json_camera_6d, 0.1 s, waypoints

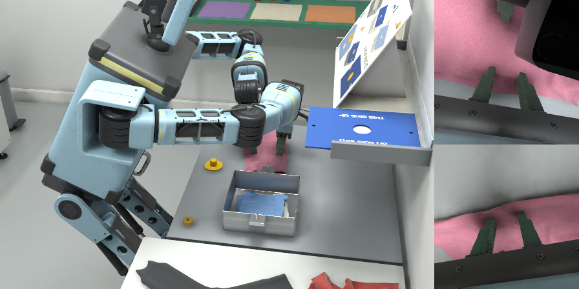R 206 12 1889, -10 83 54, -9 54 -84, 36. L 122 8 1900, 14 84 52, -8 53 -84, 36. Base. Camera 1041, -2 -84 -53
{"right": {"position": [0.206, 0.012, 1.889], "rotation": [0.991, 0.132, -0.022, -0.090, 0.536, -0.839], "gripper": 0.036}, "left": {"position": [0.122, 0.008, 1.900], "rotation": [0.987, -0.081, -0.141, -0.077, 0.531, -0.844], "gripper": 0.036}, "base": [0.000, 0.000, 0.000]}

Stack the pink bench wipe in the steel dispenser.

{"right": {"position": [0.206, 0.014, 1.890], "rotation": [0.991, 0.132, -0.022, -0.090, 0.536, -0.839], "gripper": 0.036}, "left": {"position": [0.122, 0.011, 1.901], "rotation": [0.986, -0.077, -0.149, -0.086, 0.531, -0.843], "gripper": 0.036}, "base": [0.000, 0.000, 0.000]}
